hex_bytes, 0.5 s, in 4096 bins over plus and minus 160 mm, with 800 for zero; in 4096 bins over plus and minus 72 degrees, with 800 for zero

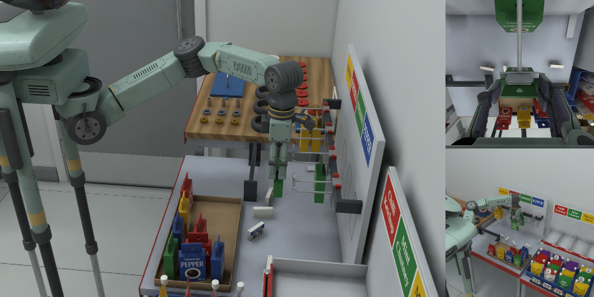R 141 692 1046, 0 100 0, -12 0 -99, 63. Base. Camera 918, 0 52 85, 100 0 0

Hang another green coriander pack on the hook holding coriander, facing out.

98C8018298077FF7FF81C800800800
